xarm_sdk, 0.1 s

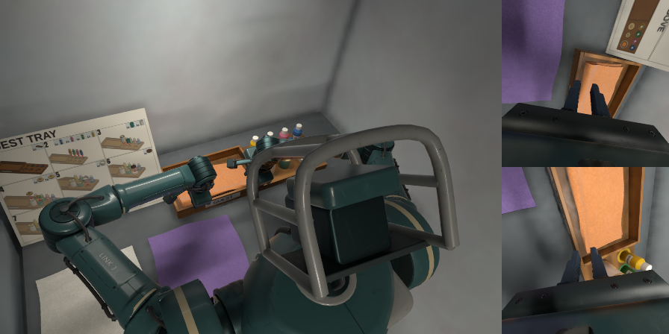R 476 -118 92, 37 0 -93, 93 0 37, 20. L 477 70 92, 37 0 -93, 93 0 37, 20. Base. Camera -104 243 903, 57 -35 -74, -45 -89 8
right.set_servo_cartesian([476.2, -117.7, 92.3, 158.2, 0.1, 89.9])
right.set_gripper_position(155)
left.set_servo_cartesian([476.7, 69.7, 92.4, 158.0, -0.2, 89.9])
left.set_gripper_position(156)
base.move(0.0, 0.0, 0.0)

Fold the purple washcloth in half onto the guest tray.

right.set_servo_cartesian([475.2, -117.6, 92.3, 158.3, 0.1, 89.9])
right.set_gripper_position(433)
left.set_servo_cartesian([475.8, 69.8, 92.4, 158.5, -0.3, 89.9])
left.set_gripper_position(434)
base.move(-0.2, 0.0, 0.0)
